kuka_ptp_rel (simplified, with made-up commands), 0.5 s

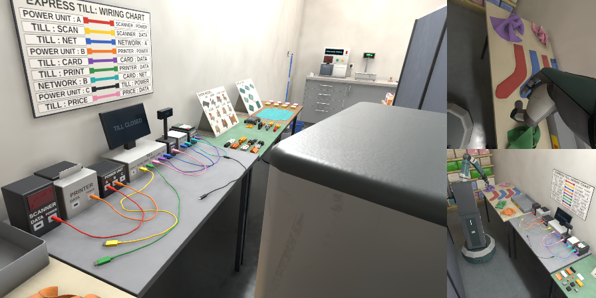R joints 46 17 131 12 -15, 342 -282 1033, -30 9 -95, 79 -53 -30, 9, tips 18 30 107, 18 64 108, 7 44 74. Torso joints 751. Base. Camera 8 -87 1343, -74 -57 -36, -62 78 5

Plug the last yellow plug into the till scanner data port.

PTP_REL {A1 0.07, A2 -0.06, A3 0.07, A4 -0.02, A5 -0.06}
GRIP(9.1)
SET_base({forward 62.0, left -8.2, turn_left -15.27})
